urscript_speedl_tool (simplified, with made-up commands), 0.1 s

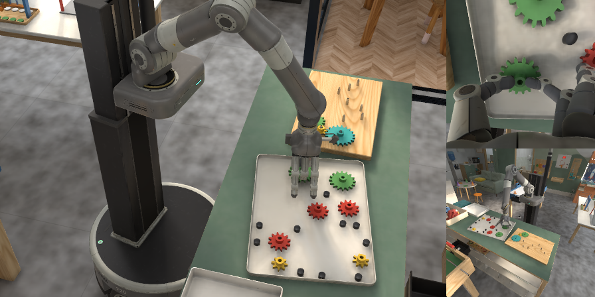R 260 1320 1335, 0 100 -4, -6 -4 -100, 18, tips 0 -23 157, 30 112 167, 0 19 159, -30 112 167. Base. Camera 1350, 0 67 74, 100 0 0

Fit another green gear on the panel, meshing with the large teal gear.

speedl(in_tool([0.021, -0.016, -0.142, 0.01, 0.01, -0.11]), a=5)
rq_move(250)
set_thumb([0.000, 0.000, 0.000])
set_index([0.000, -0.024, 0.018])
set_middle([0.000, 0.000, 0.000])
set_ring([0.000, -0.024, 0.018])
set_base([0.000, 0.000, 0.00])
